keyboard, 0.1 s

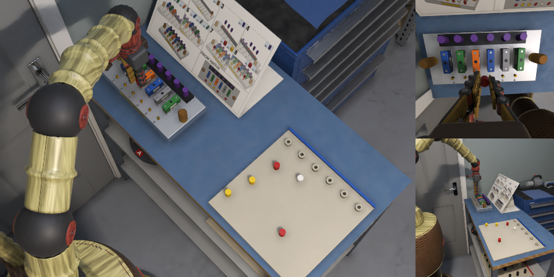R -238 1524 849, 1 100 -1, 68 -1 -73, 16. Camera 1658, -3 92 40, 100 3 0

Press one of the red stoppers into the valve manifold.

> a19 f3 w13 x16
